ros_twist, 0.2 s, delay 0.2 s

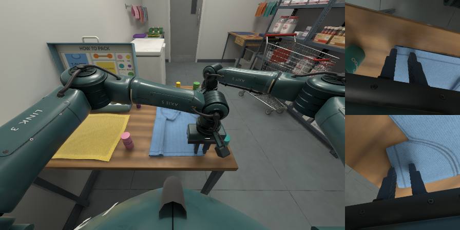R 567 -161 19, -1 -1 -100, 50 86 -1, 24. L 346 -103 22, 1 0 -100, 0 100 0, 22. Base. Head 0 42. Camera 113 0 408, 74 0 -67, 0 -100 0

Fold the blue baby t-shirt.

right_twist: {linear: {x: 0.000, y: 0.000, z: -0.012}, angular: {x: 0.00, y: 0.00, z: 0.00}}
right_gripper: {position: 0.024}
left_twist: {linear: {x: 0.000, y: 0.000, z: -0.013}, angular: {x: 0.00, y: 0.00, z: 0.00}}
left_gripper: {position: 0.022}
cmd_vel: {linear: {x: 0.000, y: 0.000}, angular: {z: 0.00}}
head: {pan: 0.00, tilt: 0.00}
